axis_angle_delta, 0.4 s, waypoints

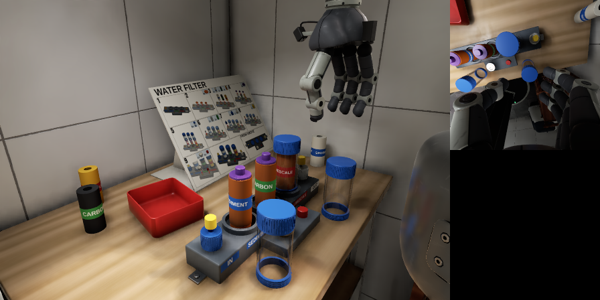R 509 -64 965, 1 -1 -100, 27 -96 2, 65, tips 0 -45 176, 30 44 178, 0 43 178, -30 43 178. Camera 41 310 1081, 90 -28 -34, -31 -95 -3

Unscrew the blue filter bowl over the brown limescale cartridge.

position: 3.2 3.7 -0.1; rotation: 0.02 0.00 -1.00 43.0; gripper: 6.6; thumb: 0.0 -0.1 0.1; index: 0.0 0.0 0.0; ring: 0.0 0.0 0.0
